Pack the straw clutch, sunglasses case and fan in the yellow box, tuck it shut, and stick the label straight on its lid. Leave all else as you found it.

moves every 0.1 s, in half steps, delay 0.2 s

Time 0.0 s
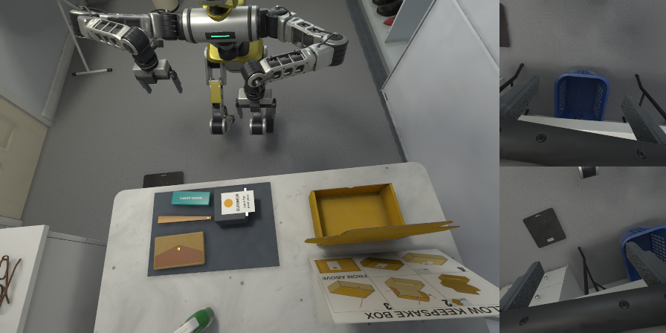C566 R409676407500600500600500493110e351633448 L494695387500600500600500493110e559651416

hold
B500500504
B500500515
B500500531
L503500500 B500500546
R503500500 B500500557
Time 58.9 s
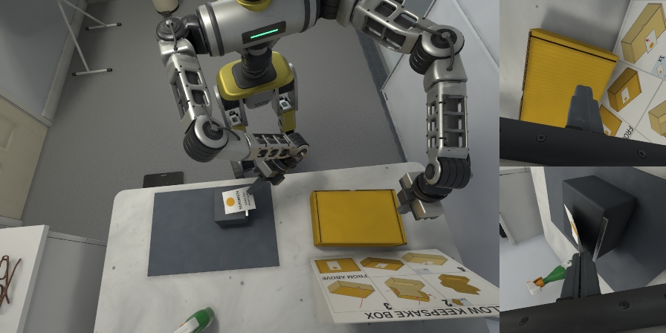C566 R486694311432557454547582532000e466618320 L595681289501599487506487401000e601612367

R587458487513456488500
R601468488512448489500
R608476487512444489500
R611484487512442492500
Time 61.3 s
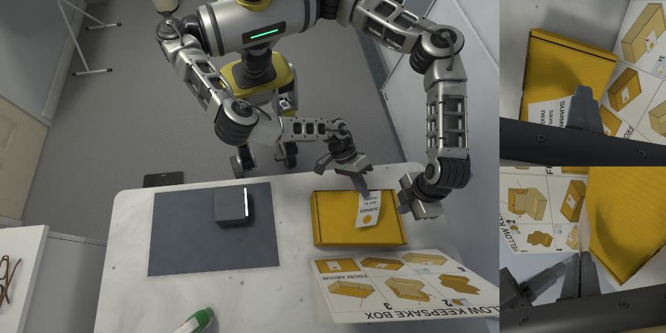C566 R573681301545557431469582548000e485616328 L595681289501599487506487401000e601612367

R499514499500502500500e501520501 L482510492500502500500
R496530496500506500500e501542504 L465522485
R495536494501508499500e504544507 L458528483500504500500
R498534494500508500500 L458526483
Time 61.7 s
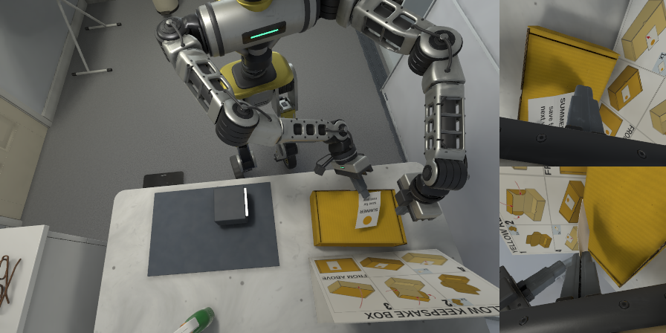C566 R573683301544557431469582548000e485618328 L593682288501599487505487401000e601613366

R499534499500508500500e505538512 L460526485500504500500
R496534501499506499500e501544510 L458524483500504500500
R493534504499504499500e497536508 L458524483500504500500
R492532509499502499500 L458526483500504500500
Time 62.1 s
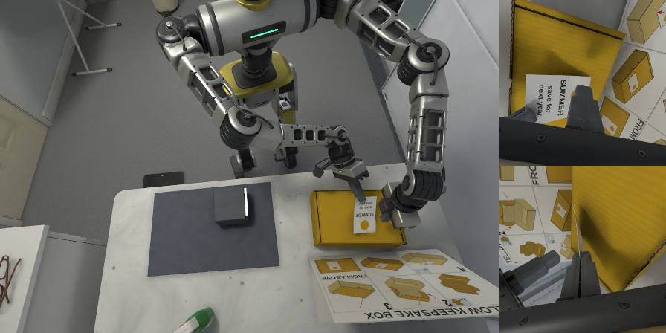C566 R572691301540558429472582550000e486626330 L584688285500599487503487401000e595616362

R494532514496500498500 L460526485500504500500
R494532514496500498500e498534510 L460526485500504500500
R494532511496500498500e494540511 L460526485499504499500
R494530508496500498500e494534511 L465530485
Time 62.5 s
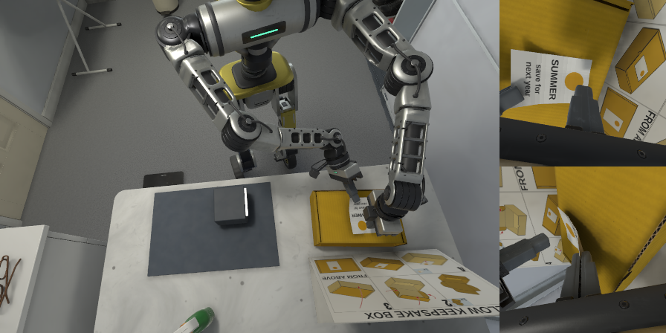C566 R571698302540555427474583549000e486633332 L575693281500599487500487401000e587620358

R497518505496500498500 L478540490499502501500
L490548495
L497540500
L499524499
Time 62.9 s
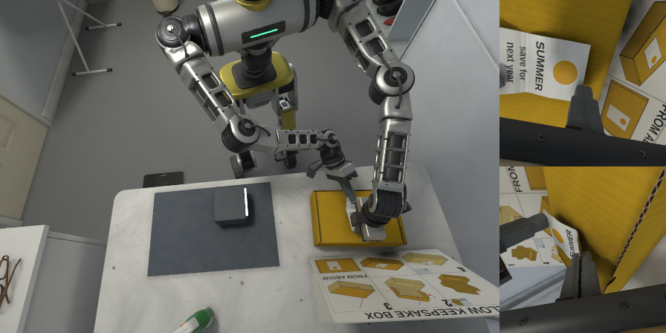C566 R570702304541552425475586546001e485639334 L569701279499599487498487401000e579625355

L501512499
hold
L501508501
hold
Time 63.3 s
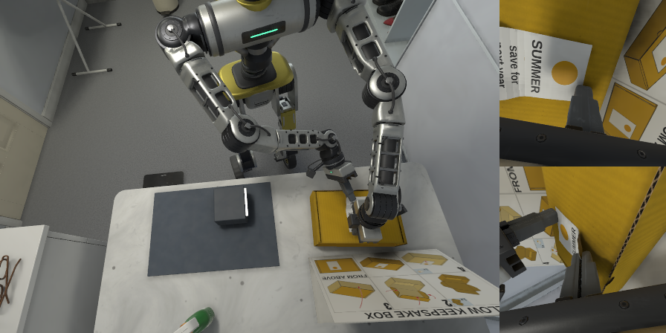C566 R570702304541552425475585546001e485640334 L568705279499599486498486401000e576628354

R500504497501500501512
hold
R500500497
R502500496
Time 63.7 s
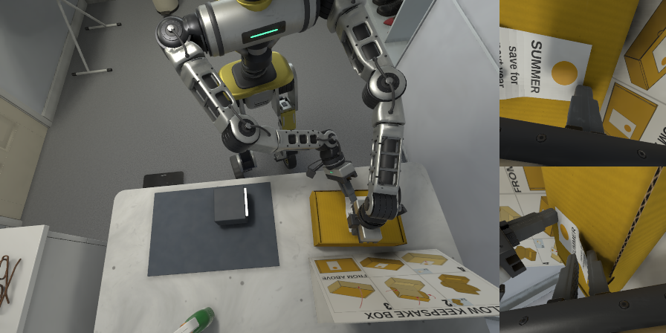C566 R570702304541552425476585546013e485640334 L568705279499599486498486401000e576628354

R499500499
R491498514
R480498529
R470492527503500500500
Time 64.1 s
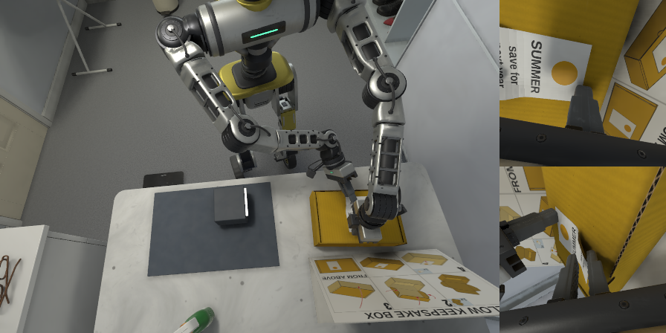C566 R570702304540553425475585546013e485639334 L568705279499599486498486401000e576628354

R461488510505500503500
R455494489507500505500
R455506476505500503500e460484474
R471520483504500502500
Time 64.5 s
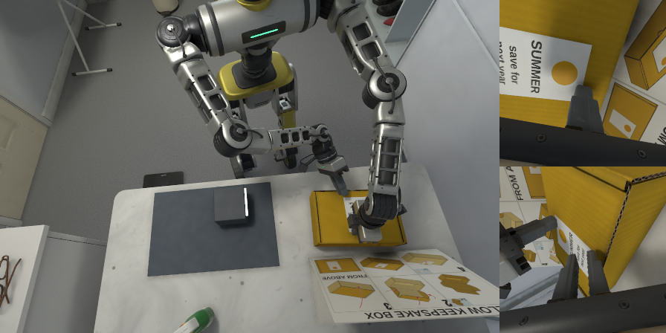C566 R562700309540555427474584548013e480638331 L568705279499599486498486401000e576628354

R491526492 L502504506
R500520500 L504504526
L504506547
L505506560e573476528
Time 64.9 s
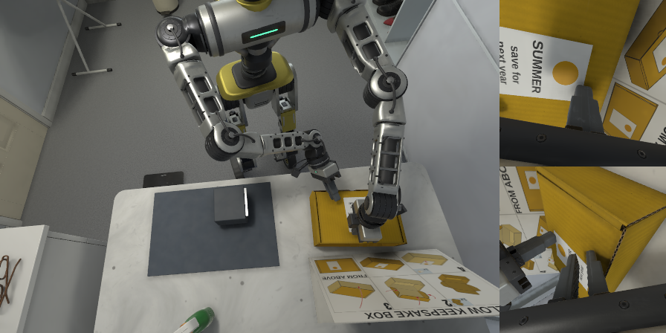C566 R557703306540556428473583550011e475637328 L568705279499599486498486401000e577628355

R500514497 L503506564
L502506562503500500500
L502506560
L502506560
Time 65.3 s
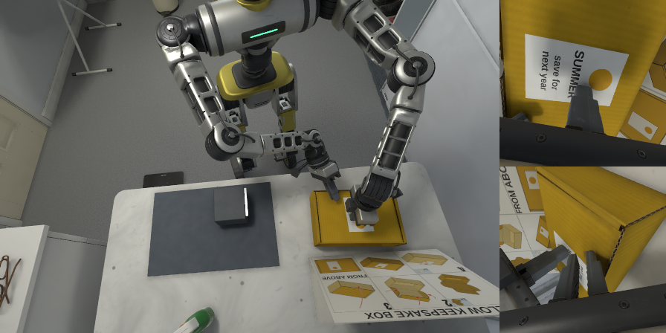C566 R557703306539556427473583550011e475638328 L569705290500599485498485401000e591624361

L504504555
L504494531
L503482497
L513482443
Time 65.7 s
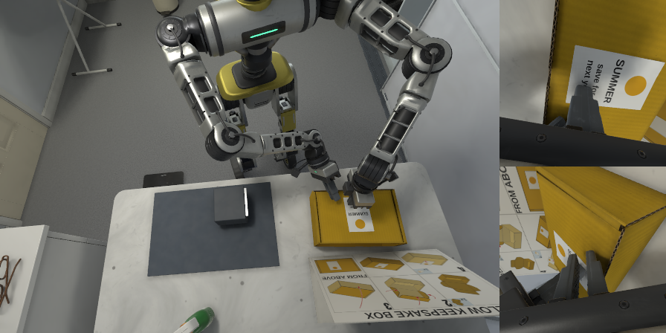C566 R557703306539556427473583549011e475638328 L569705304500599486498486401000e601621368

L524492407
L525500411e435520456
L520500429e436514461
L518498439
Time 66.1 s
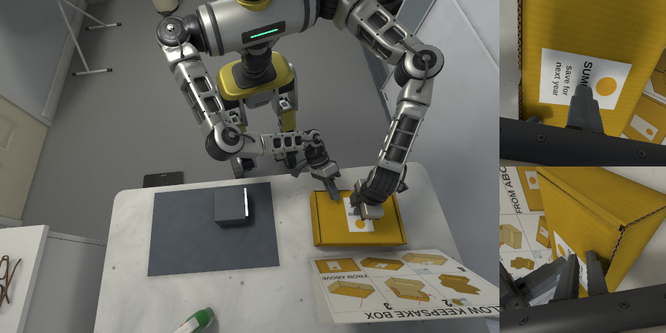C566 R557703306539556427473583550011e475638328 L573702291500599487498487401000e596622364

L516502443
L511512461
L504520480
L503516492
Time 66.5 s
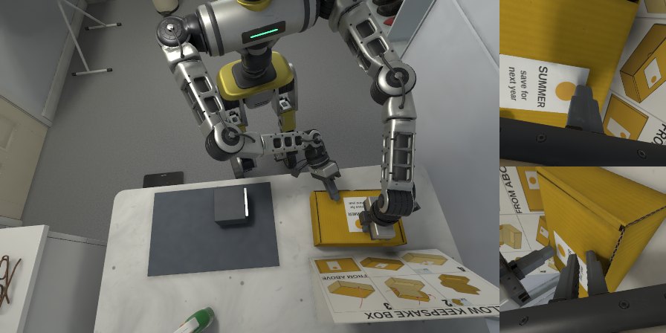C566 R557703306539556427473583550011e475638328 L576702279499599487498487401000e581626356

L500510497
L502504511
L502504530
L503506546
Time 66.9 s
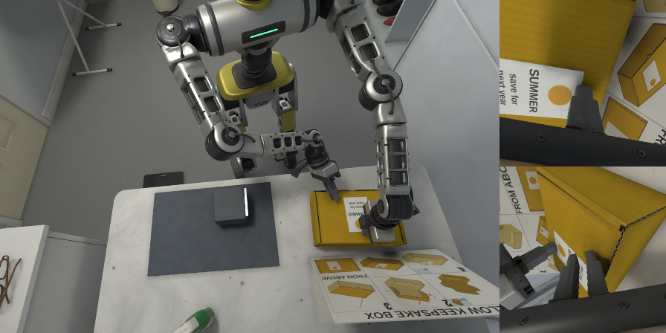C566 R557703306539556427473583550011e475638328 L576705278500599486498486401000e574629354

L504506555
L503506561
L503506561e559476536
L503506561
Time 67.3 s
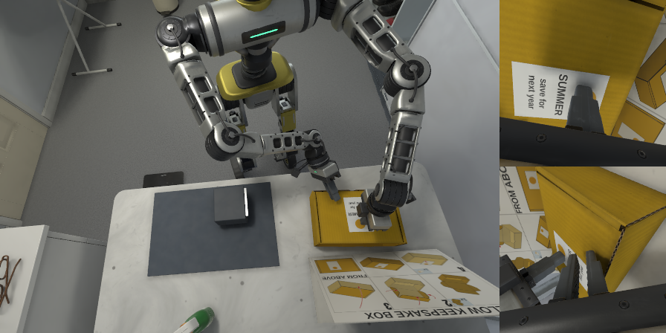C566 R557703306539556427473583550011e475638328 L577705288500599486498486401000e590626360

L502504562
L502504557
L501504531
hold
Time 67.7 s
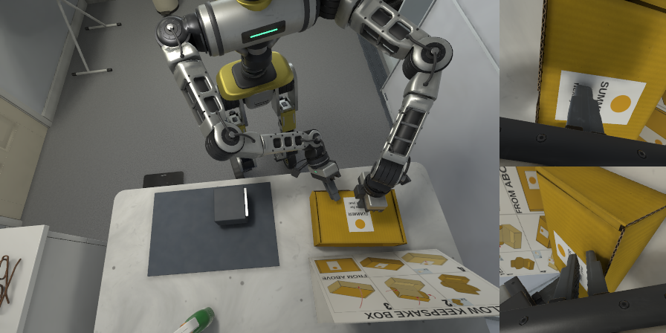C566 R557703306539556427473583550011e475638328 L577705300500599486498486401000e602621368

hold
R500476500 L503464497
R497442505 L509426495
R487424525 L528406489e518450514
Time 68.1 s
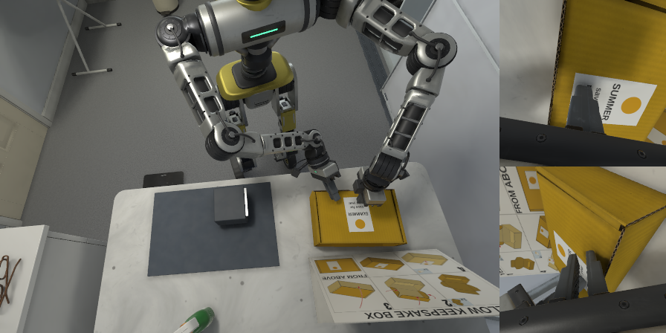C566 R557703306539557427473582550012e475638328 L577705304500599487498487401000e604620371

R476434545500500500540 L546412486500500500540
R471444552500500500540e488468487 L559418479500500500540
R471454552500500500540e494472490 L559428479500500500540
R482472534500500500512 L536454487500500500520
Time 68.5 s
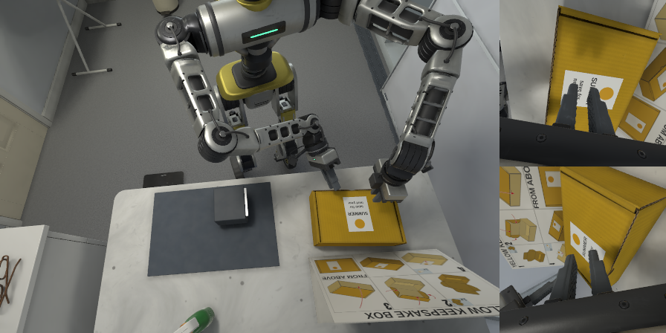C566 R554688312539557428473582550033e472631324 L584686302500599486498486401030e608612374

hold
R500500500
L500502500
hold
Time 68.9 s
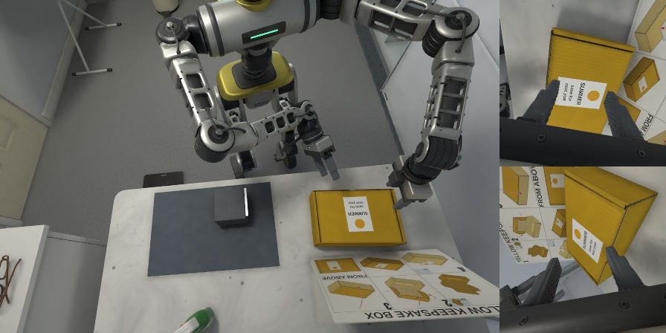C566 R550683318540557428473582550060e470627323 L591678299500599486498486401060e609608375

hold
hold
hold
hold
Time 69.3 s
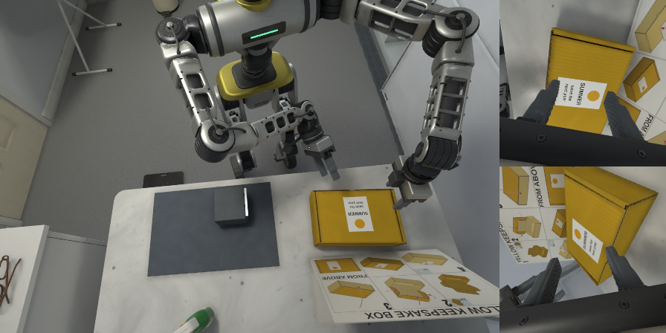C566 R550683318539557428473582550060e471627323 L591678300500599486498486401060e609608375

R501500501
hold
hold
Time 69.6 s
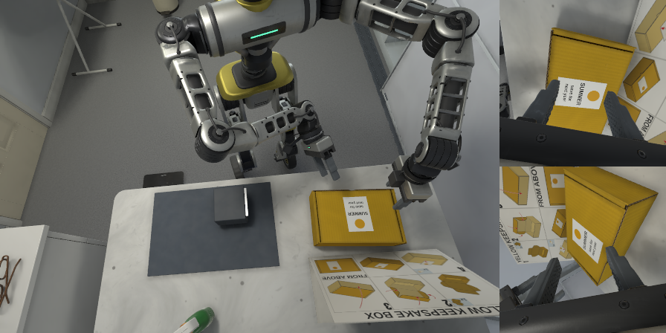C566 R550683318539557428473582550060e471627323 L591678300500599486498486401060e609608375

hold
hold
hold
hold
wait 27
done
